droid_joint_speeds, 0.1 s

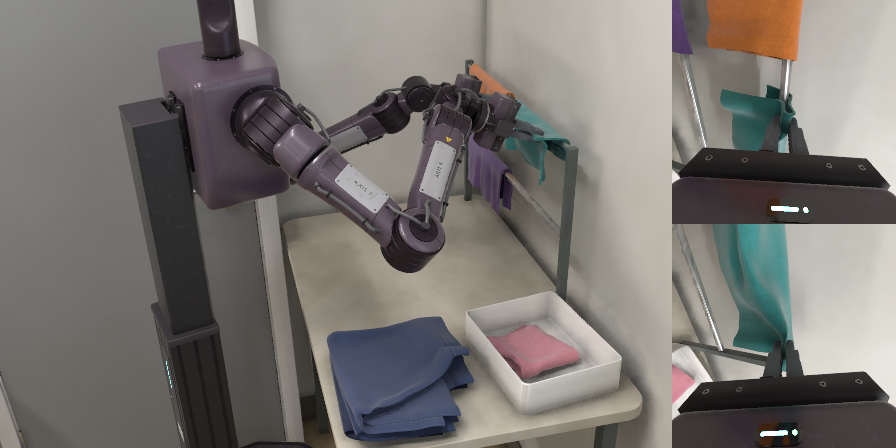R joints 38 41 -37 114 -14 -78 -19, 645 -215 440, 88 -24 -42, 40 -11 91, 5. L joints 29 -2 -31 95 13 -47 -84, 698 -21 435, 93 -26 -26, 25 -6 97, 12. Torso joints 880. Base. Camera -344 -1450 1081, 34 81 -47, 91 -42 -7

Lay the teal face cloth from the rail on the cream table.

[-0.06, 0.02, 0.02, 0.16, 0.00, -0.11, 0.02, 0.95, -0.08, 0.06, -0.02, 0.18, 0.04, -0.09, -0.02, 0.91, 0.000, 0.000, 0.000, 0.00]
